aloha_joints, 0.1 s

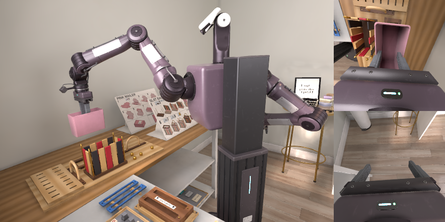R joints -49 31 12 126 25 -60 51, 322 -478 -5, 40 -55 -73, -81 -59 0, 110. L joints 143 15 107 92 53 49 92, 328 613 272, 0 0 -100, 88 48 0, 44. Torso joints 663. Base. Camera -721 499 542, 92 -28 -27, -31 -95 -6
[2.498, 0.260, 1.861, 1.608, 0.919, 0.857, 1.611, 0.40, -0.856, 0.544, 0.208, 2.203, 0.432, -1.051, 0.886, 1.00, 0.663, 0.000, 0.000, 0.000]

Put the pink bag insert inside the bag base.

[2.502, 0.226, 1.827, 1.673, 0.928, 0.835, 1.577, 0.43, -0.857, 0.542, 0.209, 2.203, 0.430, -1.050, 0.887, 1.00, 0.663, 0.000, 0.000, 0.000]
